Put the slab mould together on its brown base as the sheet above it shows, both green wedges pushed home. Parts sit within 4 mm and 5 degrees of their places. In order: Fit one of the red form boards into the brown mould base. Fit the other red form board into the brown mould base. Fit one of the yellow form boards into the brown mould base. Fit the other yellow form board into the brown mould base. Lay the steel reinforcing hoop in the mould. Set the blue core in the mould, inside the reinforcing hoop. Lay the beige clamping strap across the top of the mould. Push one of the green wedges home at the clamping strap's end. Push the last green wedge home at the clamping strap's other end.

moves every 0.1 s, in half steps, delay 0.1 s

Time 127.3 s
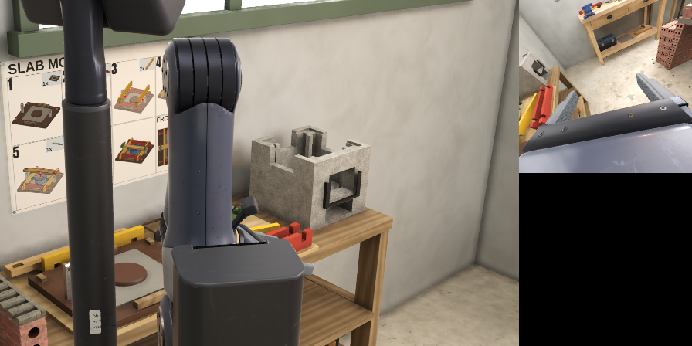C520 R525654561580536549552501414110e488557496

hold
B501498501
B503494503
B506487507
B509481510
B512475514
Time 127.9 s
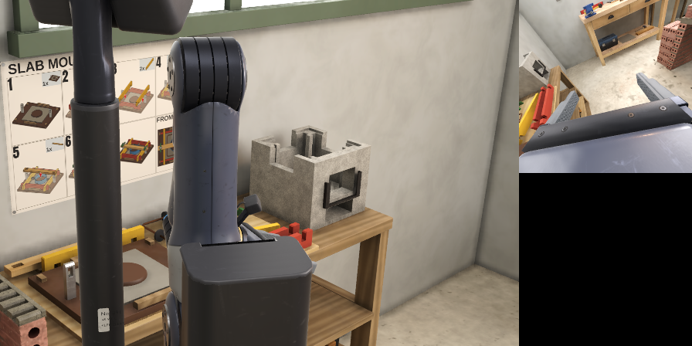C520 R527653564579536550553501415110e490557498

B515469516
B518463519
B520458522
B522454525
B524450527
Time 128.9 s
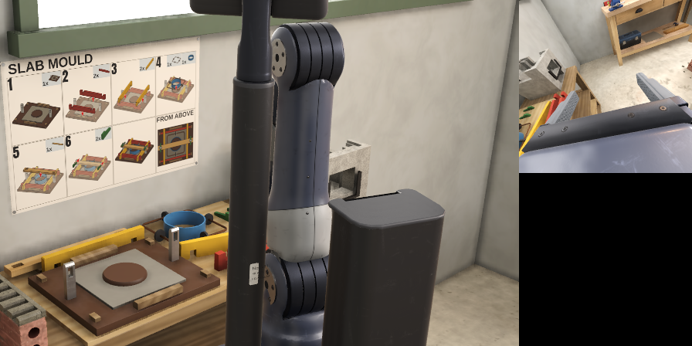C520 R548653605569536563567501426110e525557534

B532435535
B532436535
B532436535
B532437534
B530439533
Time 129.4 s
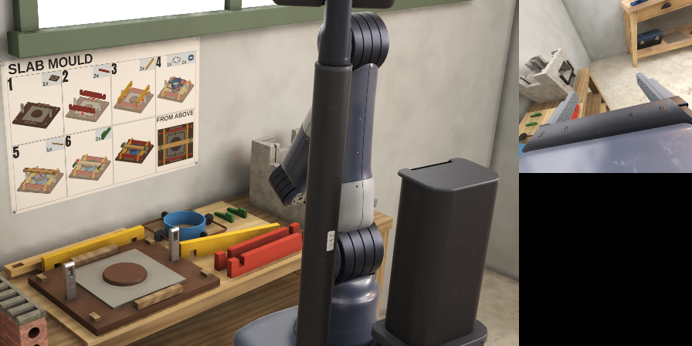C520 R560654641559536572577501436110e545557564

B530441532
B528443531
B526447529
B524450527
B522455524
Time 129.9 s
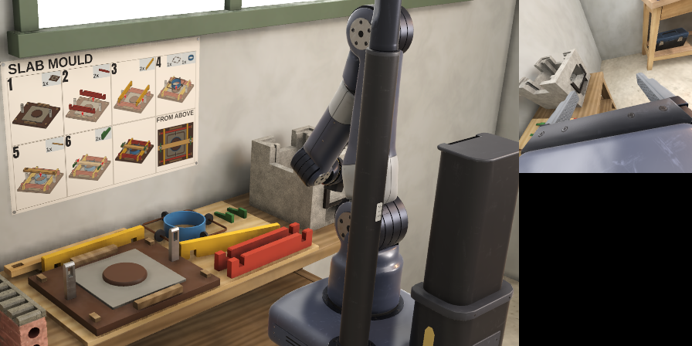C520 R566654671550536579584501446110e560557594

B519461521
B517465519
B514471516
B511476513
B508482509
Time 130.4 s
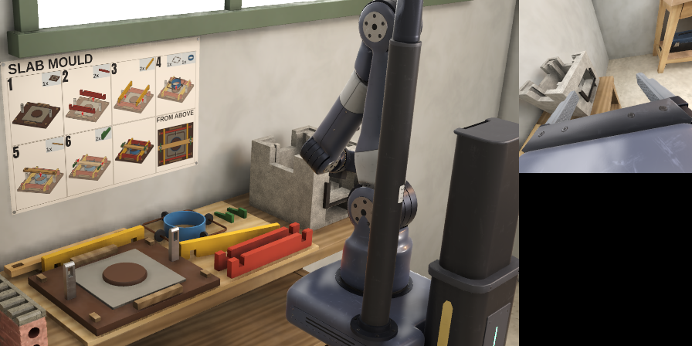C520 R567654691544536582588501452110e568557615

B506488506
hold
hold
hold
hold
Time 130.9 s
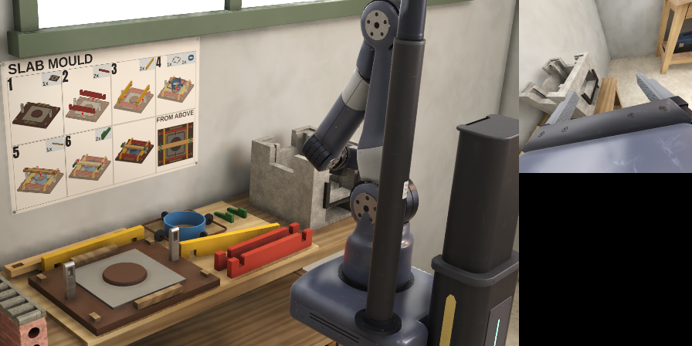C520 R567653695543536583589501454110e570557620

hold
R487502502496484501496
R470506501489468503490
R458508499482454503500
R450512499477446501494
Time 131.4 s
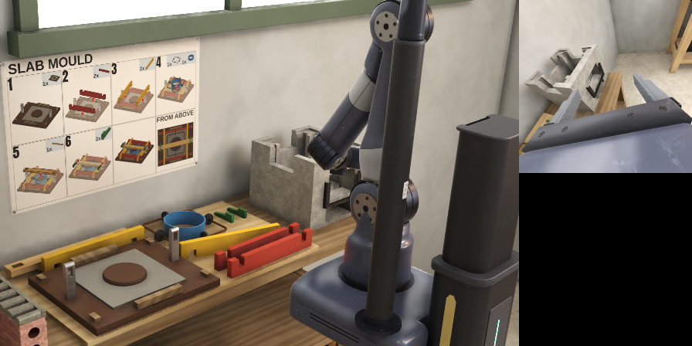C520 R564654695533540586593500464100e574556616

R447516496473442498500
R446516493472442495494
R446516491473442493500
R448516492475444492494
R451520491477444493500
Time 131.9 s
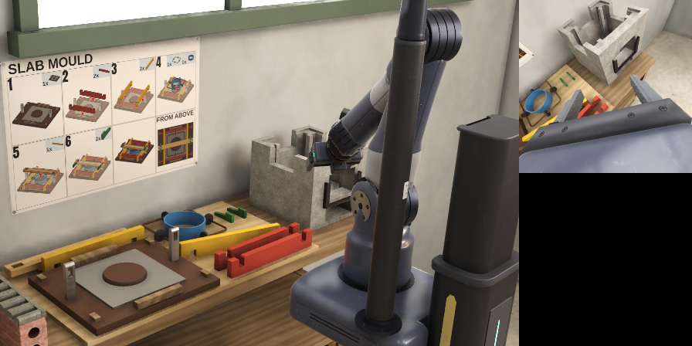C520 R549658693486562578597494522084e583558599

R451520491481442494494
R451520491482436496500
R449518488485434500494
R451516489489434501500
R452516487491432501494
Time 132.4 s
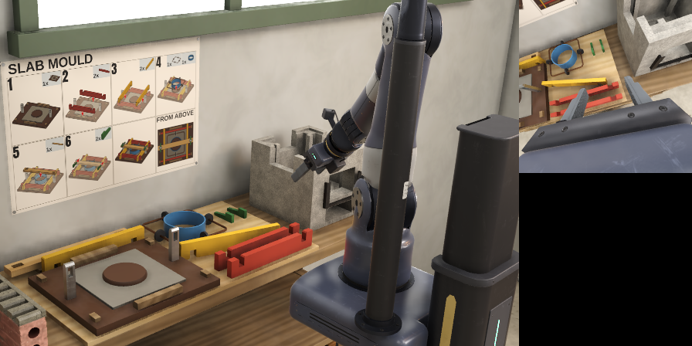C520 R536663690452573549569497572070e576557605

R454516485494430505500
R456516486496432505494
R457518484497432503500
R457520484499432502494
R462520486501432503500
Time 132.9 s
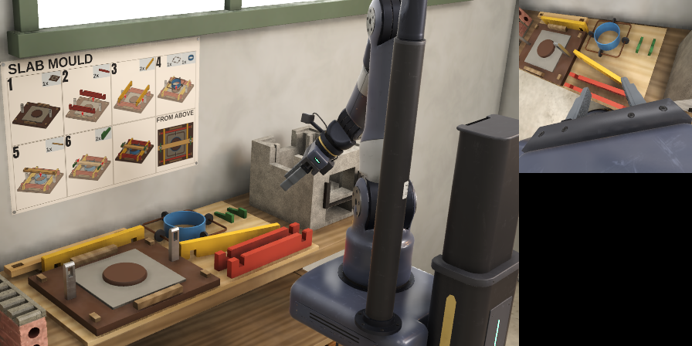C520 R523668686432573506511502599054e572557629

R465520485502432501494
R467524485503432499500
R469526486503434497494
R472528489506440495500
R476528490506446495500
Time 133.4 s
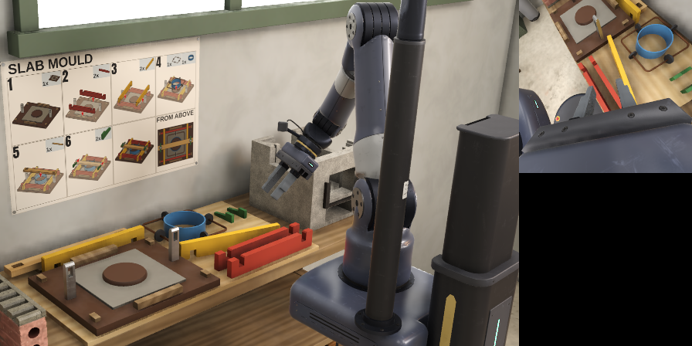C520 R514675682442574467450500586040e565564650

R482530490503462497500
R487530489501478496500
R494518494499490497500
R499506497
hold
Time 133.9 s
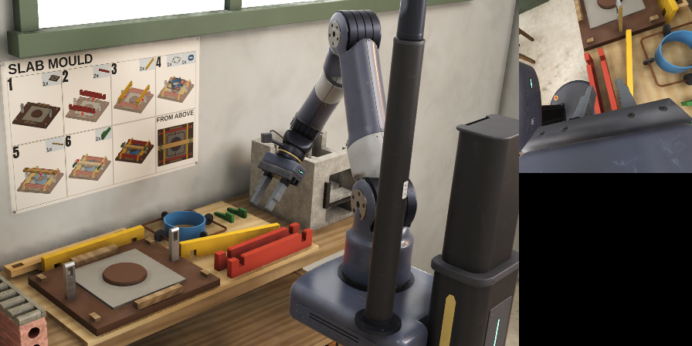C520 R510682680455576454429500570040e557569659

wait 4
R503498499
hold
hold
hold
R499514496
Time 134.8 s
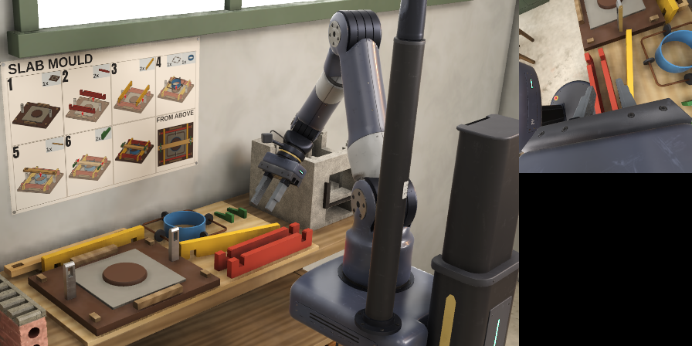C520 R511682680455576454429500571040e557569659

R497530491
R492544487
R488550486
R486552485
R488554486
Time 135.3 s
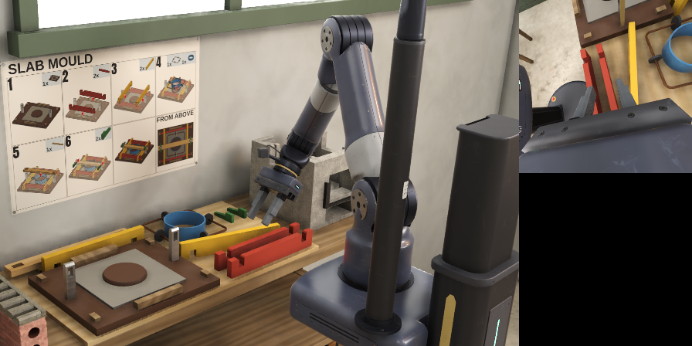C520 R508692677455576454429500571040e553573664

R489550488
R489544488
R491538489
R492530491
R495516494
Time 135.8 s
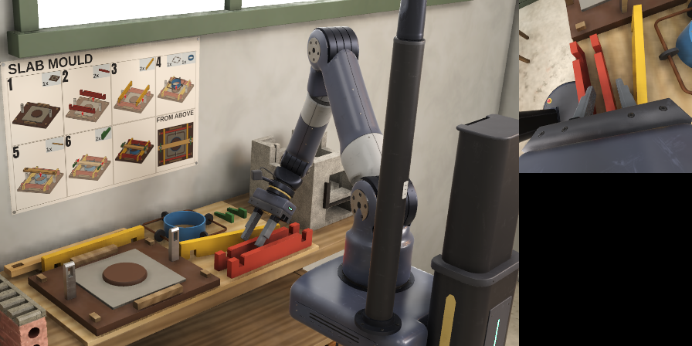C520 R505704674455576454429500571040e547581671

hold
hold
R502498501500500500460
hold
hold
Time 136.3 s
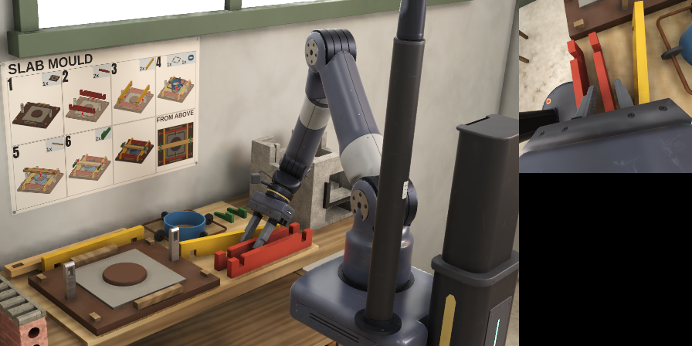C520 R505706674454576454429500571035e546582672

hold
hold
hold
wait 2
R501476498
R501450498
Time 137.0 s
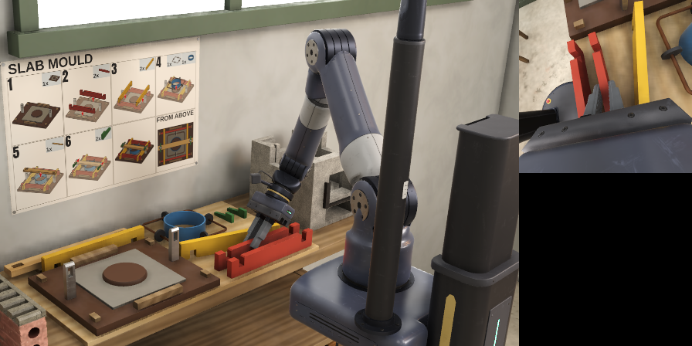C520 R505705674455576454429500571014e546582673

R501430498
R497420497
R483422495
R465430491501500503500
R440438483
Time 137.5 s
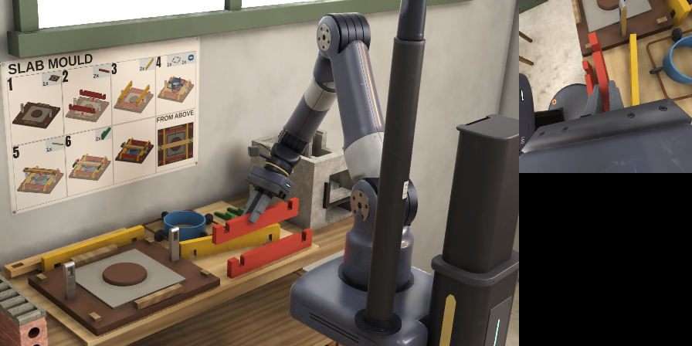C520 R502686673455577455429500571014e551571660

R424446476
R412456474
R408464473
R404476472
R404486472498500499500
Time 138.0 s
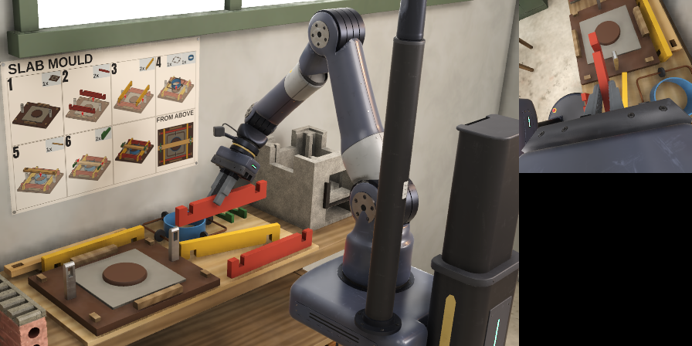C520 R479674666454577455429499571014e546568649

R404494472
R402498473
R402498473
R402498473501500503500
R402502473
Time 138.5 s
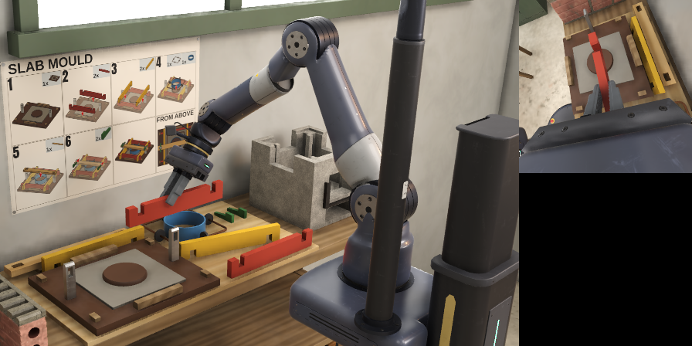C520 R452673658455577454429501570014e533573647

R402506473
R403516474
R407528475
R411542476
R419552478501502503500
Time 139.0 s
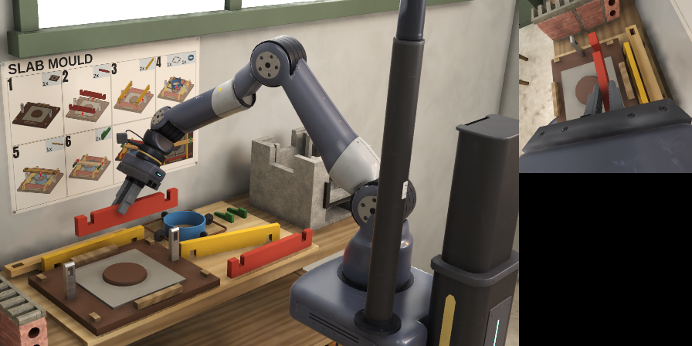C520 R426678650455577454429500570014e517583646

R433554481
R446552485
R468546494
R487538500
R500518500
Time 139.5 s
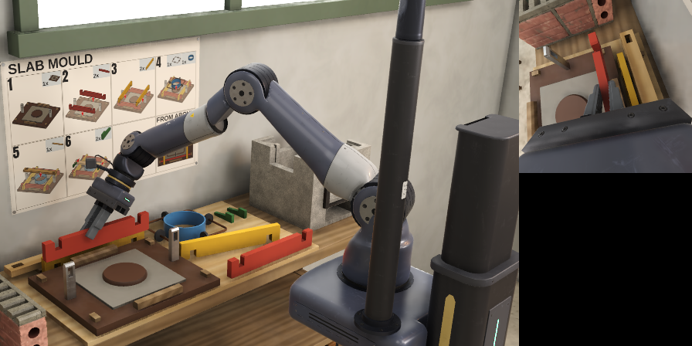C520 R411692646454577455429499571014e503598645

R504504499500500500500
R504498501
hold
hold
hold
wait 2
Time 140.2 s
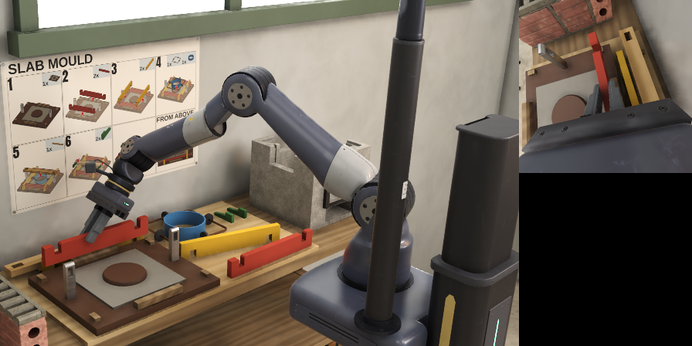C520 R411693646454577455429499571014e502600646

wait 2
R504508499499500497500
R507520498497500497500
R505526497
R503524499
R502522501
R502518501
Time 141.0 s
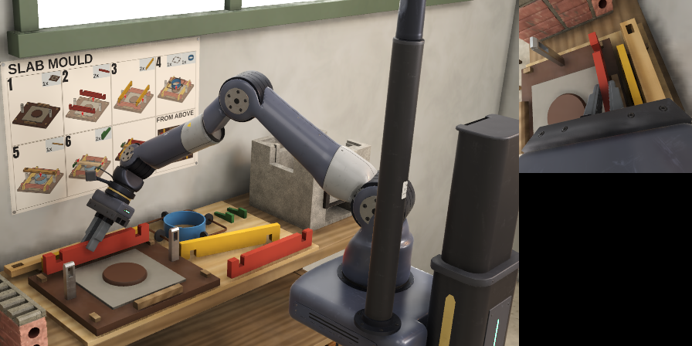C520 R411698646455577454429501571014e501603647

R502508501
hold
hold
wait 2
R502500501500500500517
hold
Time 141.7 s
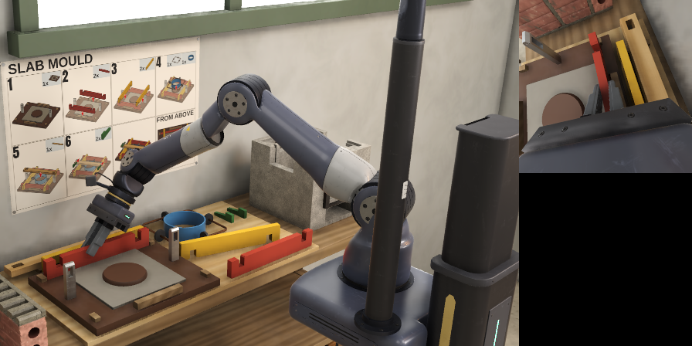C520 R411701646455576454429501571014e500605647

hold
R503498499
hold
hold
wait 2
R508472507
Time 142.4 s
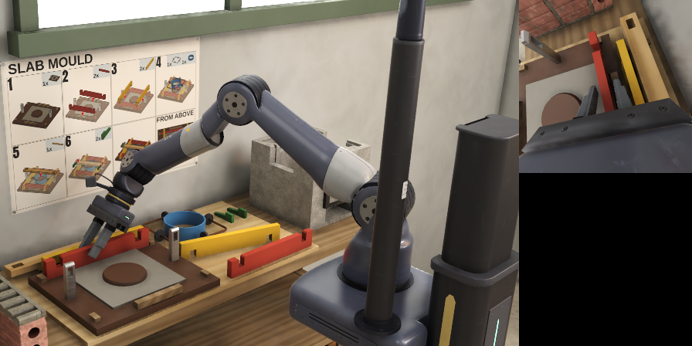C520 R411702646455577454429501571031e500605647

R517448514
R528438517
R540442519499500502500
R561452519
R584464518500498500500
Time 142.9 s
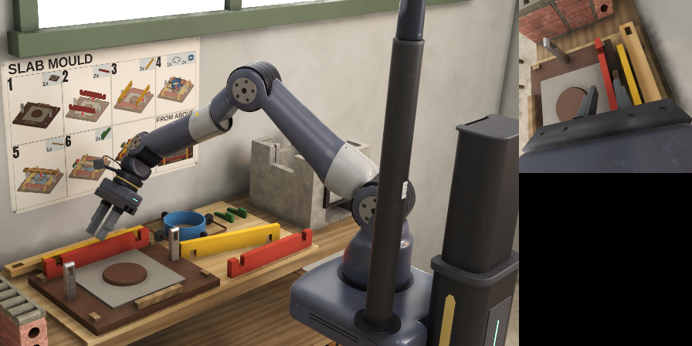C520 R416690649455576454429501571031e506596648

R601474519
R607478519499498497503
R609484520
R611492521
R611498521
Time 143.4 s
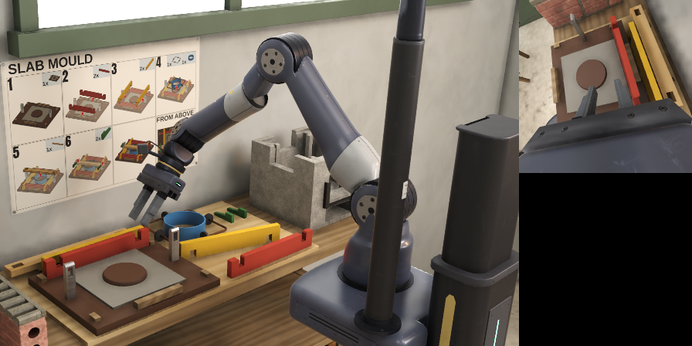C520 R442683655455576453429501570034e522581649

R611500521
R611500521
R611500521
R611500521503498499503
R611502521
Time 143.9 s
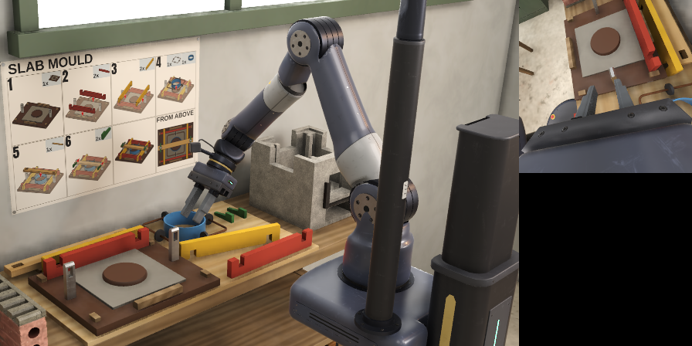C520 R472683661455576453429501570034e537572651

R609508520500500500500
R610516523
R607522521
R603530520
R585532517502500501500
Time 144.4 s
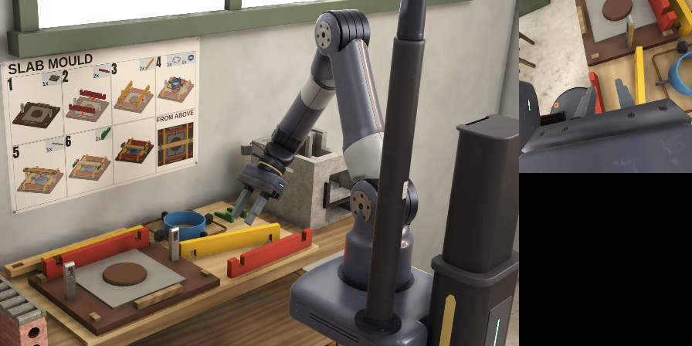C520 R502686667455576454429500570037e551569656

R565530512
R539530504501500498500
R516530497
R503520497
hold
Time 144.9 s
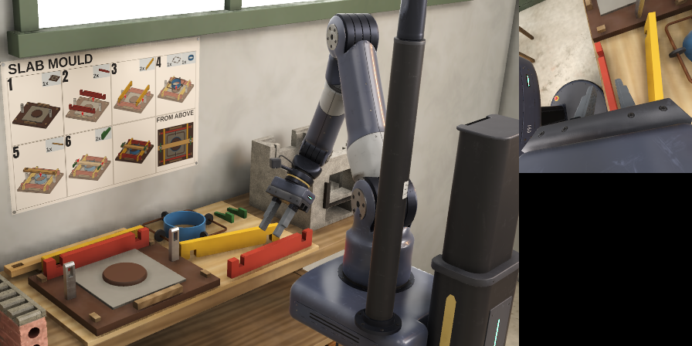C520 R516694669454576454429500570037e556572663

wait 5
R500500500
hold
hold
R501500498
hold
R499502497
R495514494
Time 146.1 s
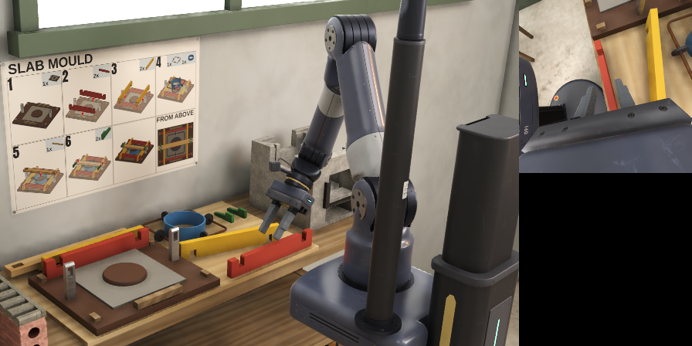C520 R516695669455576454429500570037e555573664

R490528491
R489536488499498502500
R489536488
R492532491500500500500
R494526492
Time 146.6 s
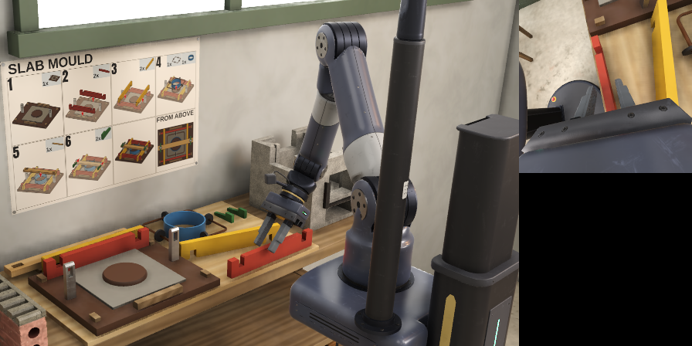C520 R513704666454576453428500570037e551578669

R497514495
hold
hold
R500500500500500500463
hold
hold
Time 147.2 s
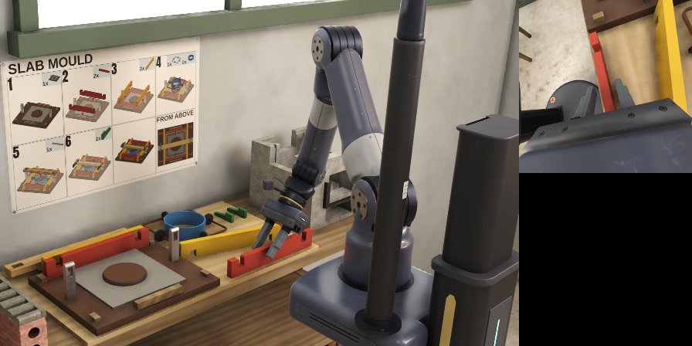C520 R512706666454576454429500570033e549580672

R503498499
hold
hold
hold
hold
R498474499
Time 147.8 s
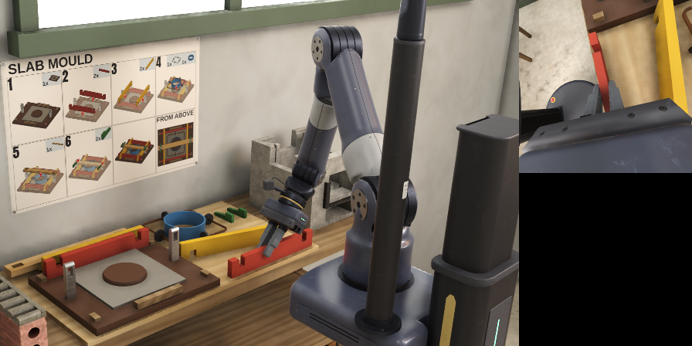C520 R513706665454576454429500570015e549580672

R495448496
R484438484
R470438469
R451446451499500502500
R434458437
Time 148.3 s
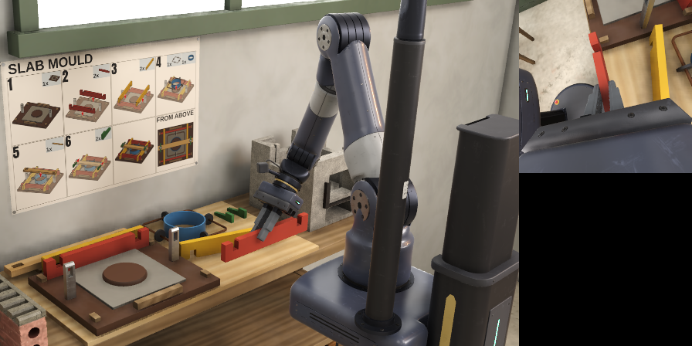C520 R509694662455576454429500570015e551571660

R424470430
R421478426
R421484426498500499500
R419488426
R418490428
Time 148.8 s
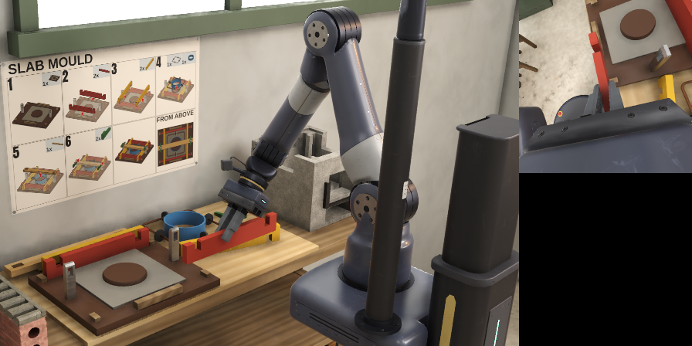C520 R486686641455576453428501570015e543567644

R419490426499500502500
R418492428
R417496425501500504500
R418504428
R420514428499502502500
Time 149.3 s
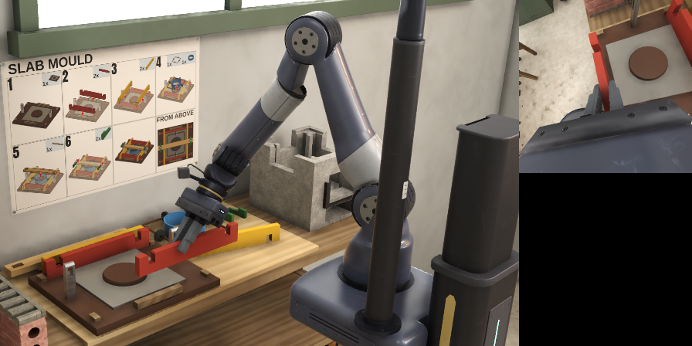C520 R464685620454576453428499570015e533568633

R431520440
R447524454
R469530473
R487534489500500500500
R498522499
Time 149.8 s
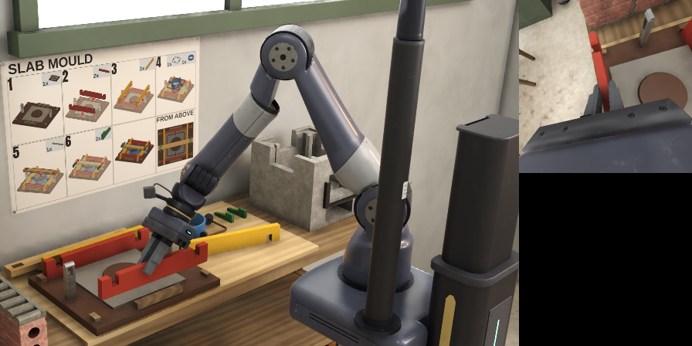C520 R449692607454575453429500570015e521574626

R501506503
hold
hold
R502498501
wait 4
R504498501
hold
hold
R502496501
hold
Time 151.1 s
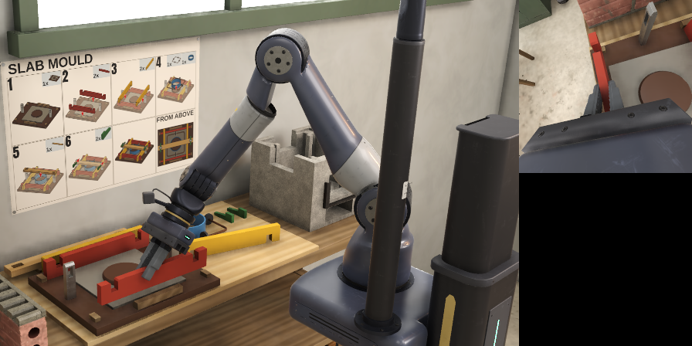C520 R449694607454575453429500570015e518576627

R502500501501500498500
R499510502
R497520503501500498500
R497526503
R499526502
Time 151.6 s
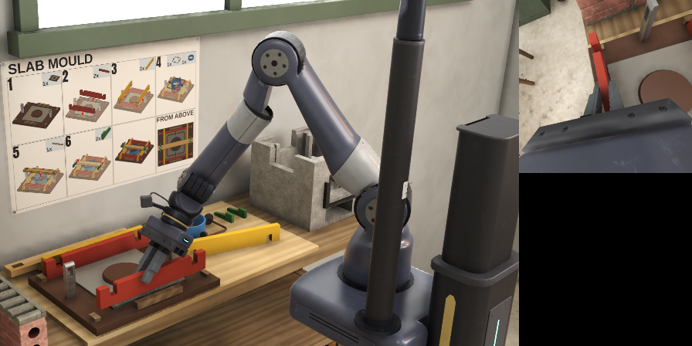C520 R448697608455576454429501570015e517578627

R502522501
R504518501
R504510501
R502502501
hold
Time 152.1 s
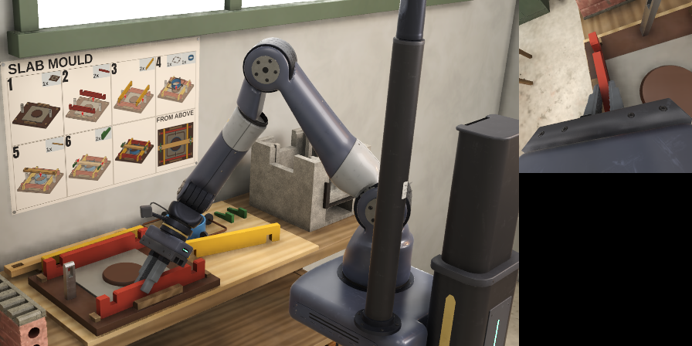C520 R448702608455576453429500570015e512581628

hold
hold
R503500499501500498516
hold
R502498501
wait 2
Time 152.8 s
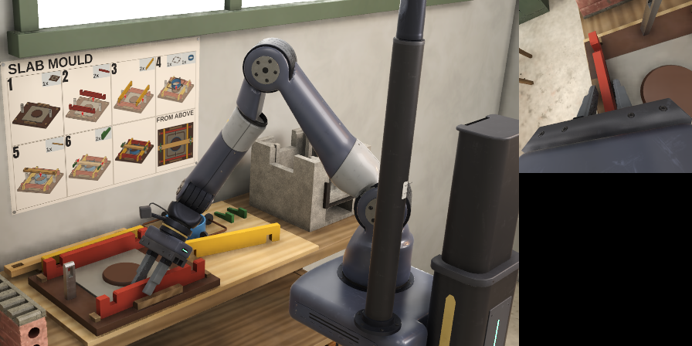C520 R448702607455577454429501570031e512581628

hold
R508474507
R515450513499502502500
R524438524
R529442534499502502500
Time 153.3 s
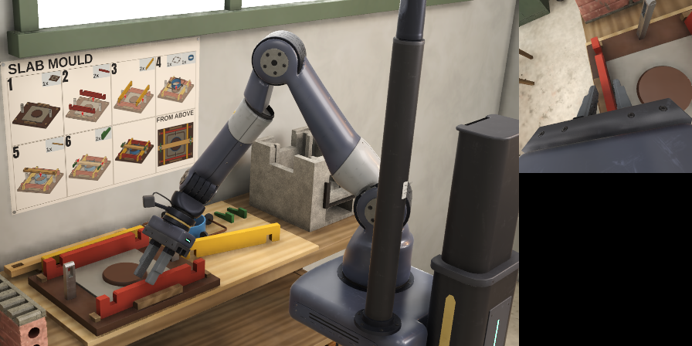C520 R450695610455576454429501571031e517578628

R539450556502504501500
R550466573501506498503
R557474585501508498500
R559482590503508497500
R561492591503508497500
